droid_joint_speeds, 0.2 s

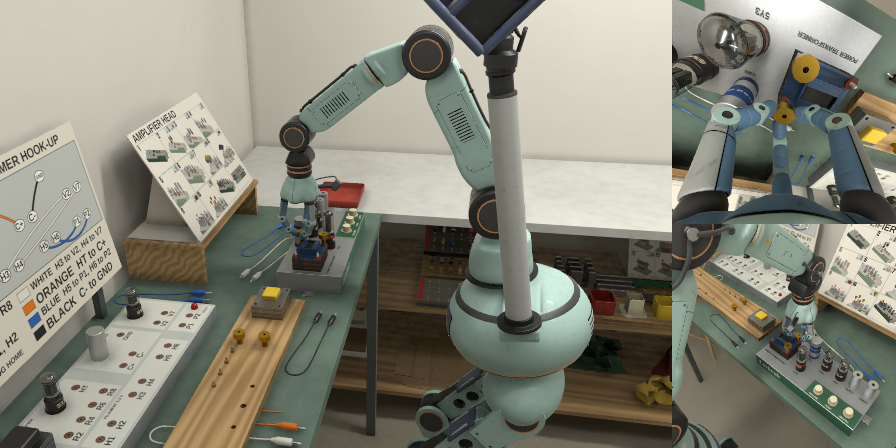R joints -4 11 109 -1 50 -82, 426 33 978, 0 0 -100, 5 100 0, 18, tips 0 -17 146, 9 16 145, -15 2 145. Torso joints 241. Base. Camera -87 1375 1668, 27 -86 -42, -96 -29 -1

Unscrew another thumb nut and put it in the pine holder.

[0.00, 0.00, 0.00, 0.01, 0.00, -2.01, 0.98, 0.000, 0.000, 0.000, 0.009, -0.018, -0.005, 0.003, 0.019, 0.004, 0.000, 0.000, 0.000, 0.00]
